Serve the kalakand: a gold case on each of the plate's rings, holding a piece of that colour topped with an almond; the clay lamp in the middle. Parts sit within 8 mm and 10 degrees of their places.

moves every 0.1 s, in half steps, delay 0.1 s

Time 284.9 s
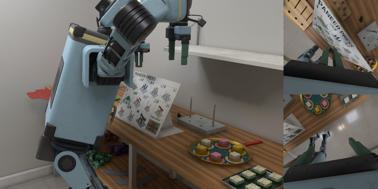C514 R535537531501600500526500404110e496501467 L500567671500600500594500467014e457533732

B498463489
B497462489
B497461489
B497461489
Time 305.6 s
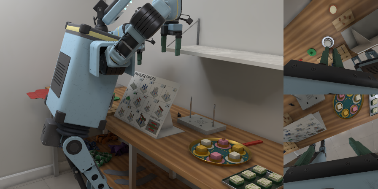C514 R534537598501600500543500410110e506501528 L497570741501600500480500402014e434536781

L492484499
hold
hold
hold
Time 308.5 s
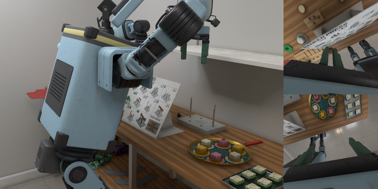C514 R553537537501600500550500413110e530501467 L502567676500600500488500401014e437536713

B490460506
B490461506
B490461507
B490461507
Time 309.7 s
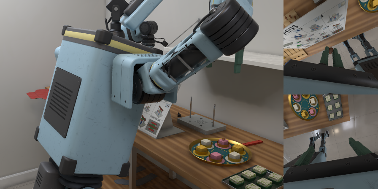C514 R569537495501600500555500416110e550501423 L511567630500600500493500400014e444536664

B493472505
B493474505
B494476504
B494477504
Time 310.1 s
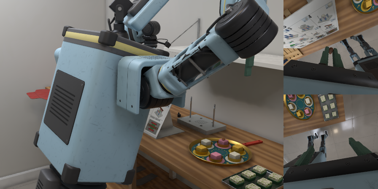C514 R573537486501600500556500417110e556501413 L513567621500600500495500400014e446536652

B494479504
B495482503
B496484502
B497486502
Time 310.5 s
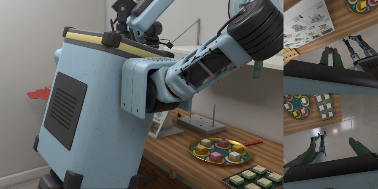C514 R576537479501600500557500418110e560501406 L514567613500600500496500400014e447536643

B497489502
B497491502
B498493501
B499496501
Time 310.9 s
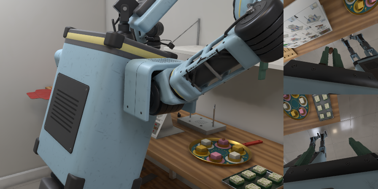C514 R578537475501600500557500418110e562501402 L515567609500600500496500400014e448536639

hold
hold
hold
hold
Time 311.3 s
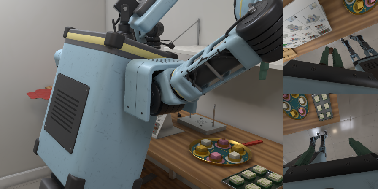C514 R578537476501600500557500418110e562501402 L515567609500600500496500400014e448536639

hold
hold
hold
hold
L509510497500504500500
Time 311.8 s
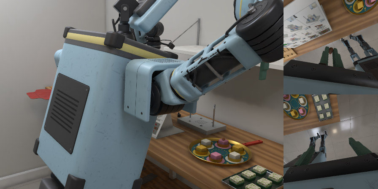C514 R578537476501600500557500418110e562501402 L515567609500600500496500400014e448536639

L523522493500510500500
L544542487500518500500
L561560480500524500500
L572570477500530500500
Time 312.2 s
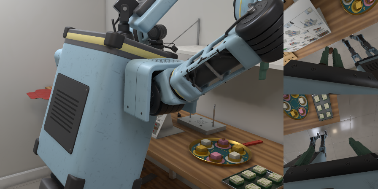C514 R578537476501600500557500418110e562501402 L522574607500600500486500401014e457539638

L581576476498534499500
L582578474499534497500
L582580474501534498500e572530477
L582580474501534498500e572528473
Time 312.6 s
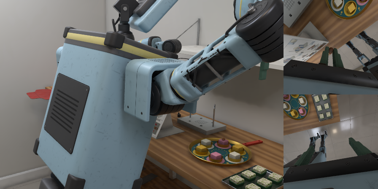C514 R578537476501600500557500418110e562501402 L540591602500600500462500408014e473546635

L584578472501534498500
L584580474501534498500
L584580474499536497500
L582580474498534499500
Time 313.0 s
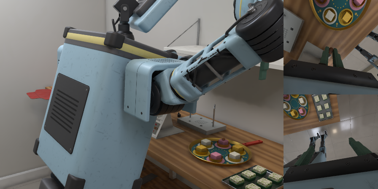C514 R578537476501600500557500418110e562501402 L560611595500600500436499423014e489555626

L579578475501532498500
L572578477501530498500
L562572482501526498500
L542556488501518498500e534520458
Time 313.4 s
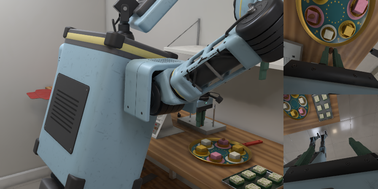C514 R578537476501600500557500418110e562501402 L574626590499600500422499438014e503563613

L523536495501508498500e517510478
L509516499
L500506500500500500500
hold
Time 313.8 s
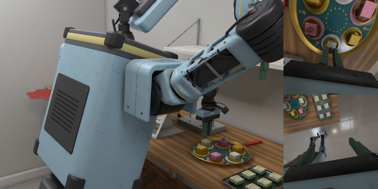C514 R578538476501600500557500418110e562501402 L578633589500600500418500443014e505565610

hold
L500512500500502500500
L500522500
L501524498
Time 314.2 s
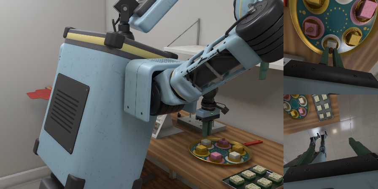C514 R578537476501600500557500418110e562501402 L578635589500600500418500443014e505566610

L503520499
L500512500
hold
hold
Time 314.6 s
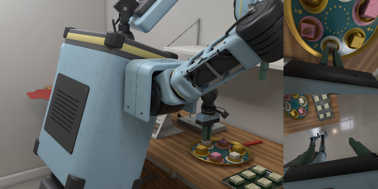C514 R578537476501600500557500418110e562501402 L578638589500600500418500443014e505568609

hold
L500500500500500500510
hold
hold
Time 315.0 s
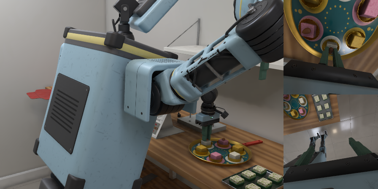C514 R578537476501600500557500418110e562501402 L578638589500600500418500443024e505568609

hold
L500496500
L500482500
L495464503500502500500
L475440507500508500500
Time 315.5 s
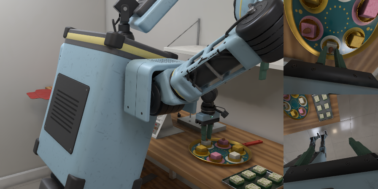C514 R578537476501600500557500418110e562501402 L578634589500600500417500444024e505566611

L448418511500514500500
L427410517500520500500e442450563
L412412520499524502500e431448564
L405416520499524502500e424454560
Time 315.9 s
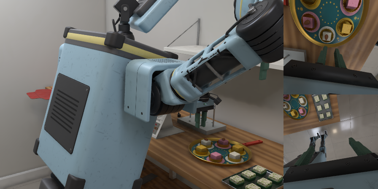C514 R578537476501600500557500418110e562501402 L566617592501600500411501454024e493556623

L403418520499526502500
L403418520499526502500
L403418520499526502500
L403418521499526502500
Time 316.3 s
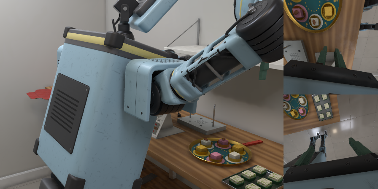C514 R578537476501600500557500418110e562501402 L545599596501600500404501472024e475548634

L403418521499526502500
L403418520499526502500e414458521
L403418520501526503500e415462515
L408422519501524503500e422472509
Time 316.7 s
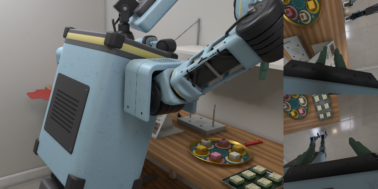C514 R578537476501600500557500418110e562501402 L524581601501600500400501491024e456539639

L417430516499522502500e427476504
L439448512499516502500e447486502
L463468509499512502500e468494500
L484486505
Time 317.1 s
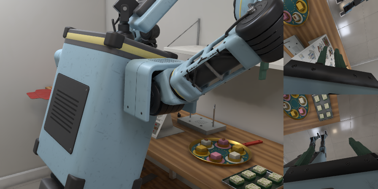C514 R577537476501600500557500418110e562501402 L509567604500600500400500505024e444536639

L496496501
hold
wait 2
B500501500
B500503499
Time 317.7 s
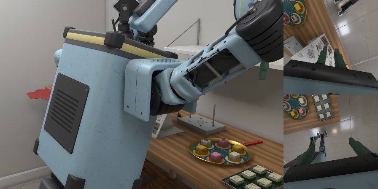C514 R578537476501600500557500418110e562501402 L507566604500600500400500507024e443536639

B501506498
L499500502 B502509497
B502511496
B502513495
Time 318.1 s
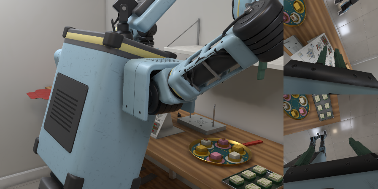C514 R576537478501600500557500418110e559501404 L507566607500600500400500508024e443536643

B502515494
B502518494
B502520493
B503522492
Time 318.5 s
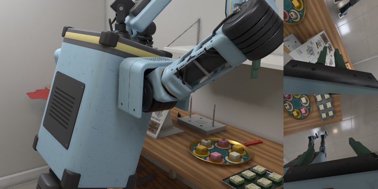C514 R572537483501600500555500416110e554501409 L505566613500600500400500510024e442536650

B504524492
B504526491
B504528490
B504529490
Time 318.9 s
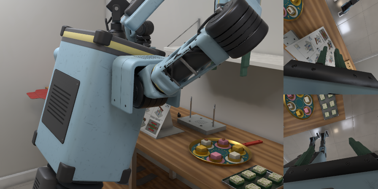C514 R567538489501600500553500415110e546501417 L504566621500600500401500512024e441536661

B505531489
B505532489
B505534488
B505535488
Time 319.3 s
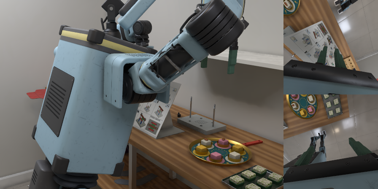C514 R560538500501600500550500413110e537501428 L501566634500600500401500516024e441536675

B505536487
B505537487
B506538487
B506538487
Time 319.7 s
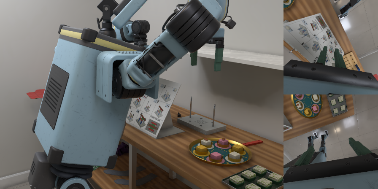C514 R553537510501600500547500412110e527501440 L499566646500600500402500519024e440536691

B506539486
B506540486
B506540486
B506539486
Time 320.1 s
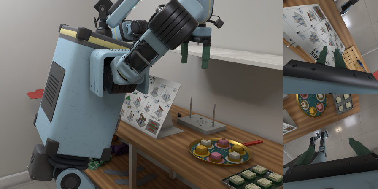C514 R546537522501600500543500410110e517501454 L498566660500600500403500523024e441536708

B506539486
B506539487
B505539487
B505538486
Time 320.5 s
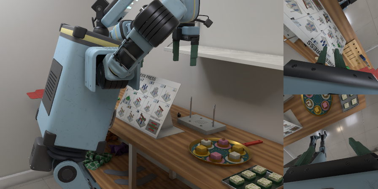C514 R539538535501600500539500408110e507501468 L497566675500600500404500527024e442536725

B506537486
B506536487
B505536488
B505534488
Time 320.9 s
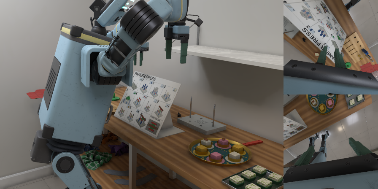C514 R533538548501600500535500406110e498501481 L497566690500600500405500532024e444536740

B505534488
B505532489
B504530490
B504529490
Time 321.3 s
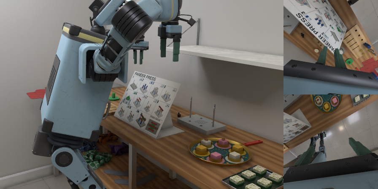C514 R528537558501600500532500405110e491501493 L497566701500600500406500535024e446536754

B504527490
B504524491
B503523492
B503521493
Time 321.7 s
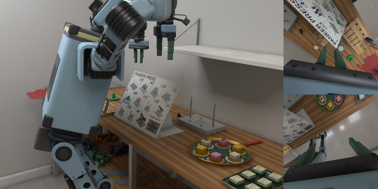C514 R524537567501600500529500404110e486501502 L498566711500600500407500537024e448536765

B503519494
B502517494
B502515495
B502512496
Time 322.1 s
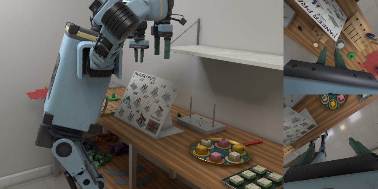C514 R522537574501600500527500404110e483501509 L498566718500600500408500539024e449536772

B501509497
B501507497
B501505498
hold
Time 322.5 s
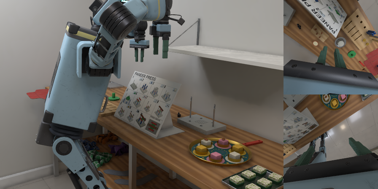C514 R521537576501600500526500404110e481501512 L498566720500600500408500540024e450536775

hold
hold
hold
hold
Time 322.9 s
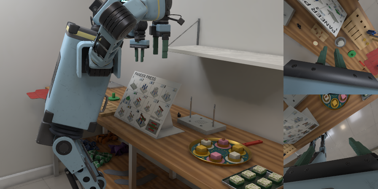C514 R521537576501600500526500404110e481501512 L498566721500600500408500540024e450536775

L501502503
L506516502500504500500
L514534502500510500500
L526562504500520500500
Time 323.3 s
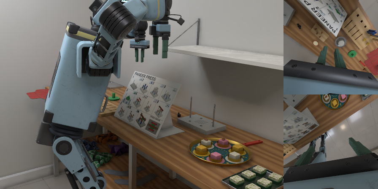C514 R521537576501600500526500404110e481501512 L499569721500600500409500542024e450538776

L538588506498528499500
L544606508498532499500
L548612509500534500500e514542496
L548612509501534498500e517540493
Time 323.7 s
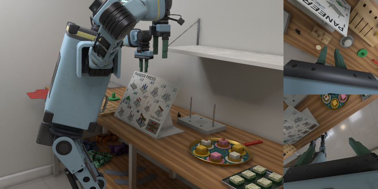C514 R521537576501600500526500404110e481501512 L507589723499600499420500561024e453547775

L548614509501534498500e520544492
L546616508500534500500e523546488
L546614508499534497500e522544484
L542612507499530497500e522544484
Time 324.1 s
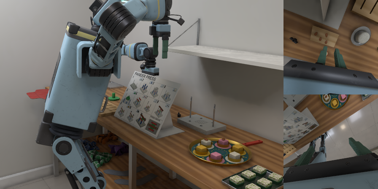C514 R521537576501600500526500404110e481501512 L517614725499600500439500579024e458557772

L532604506501524498500
L520578504500514500500
L512544502499506497500
L504522499
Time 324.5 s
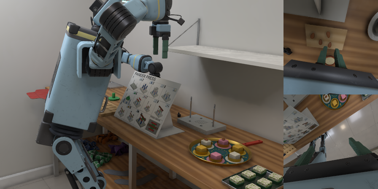C514 R521537576501600500526500404110e481501512 L523634726499600500451500587024e461564770

hold
hold
L501510498500502500500
L499522497502504501500
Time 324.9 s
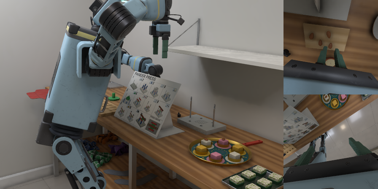C514 R521537576501600500526500404110e481501512 L524636726500600500452501588024e461565769

L499530497502504501500
L501530498500502500500
L500524500
L500514500
